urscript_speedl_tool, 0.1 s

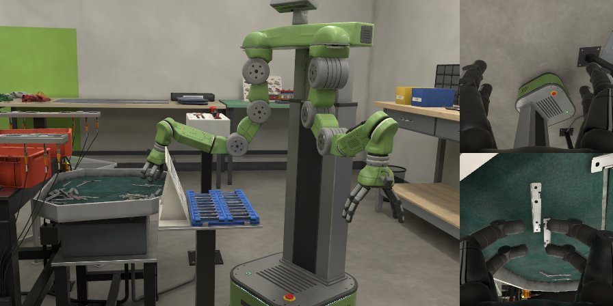R -346 489 1916, -33 94 9, -25 0 -97, 24, tips 19 -20 130, 18 20 131, -18 20 130, -18 -20 130. L 414 400 1205, 0 100 0, -100 0 -4, 126, tips 18 74 147, 18 -74 147, -18 -74 147, -18 74 147. Base. Camera 514, 0 18 98, 100 -2 0

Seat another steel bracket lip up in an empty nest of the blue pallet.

speedl(in_tool([0.019, -0.003, 0.054, 0.00, 0.00, 0.00]), a=5) # right
rq_move(226) # right
set_thumb([0.000, 0.010, 0.000]) # right
set_index([0.000, -0.012, 0.000]) # right
set_middle([0.000, -0.015, 0.000]) # right
set_ring([0.000, 0.010, 0.000]) # right
speedl(in_tool([0.000, 0.000, 0.000, 0.00, 0.00, 0.00]), a=5) # left
rq_move(0) # left
set_thumb([0.000, 0.000, 0.000]) # left
set_index([0.000, 0.000, 0.000]) # left
set_middle([0.000, 0.000, 0.000]) # left
set_ring([0.000, 0.000, 0.000]) # left
set_base([0.000, 0.000, 0.00])
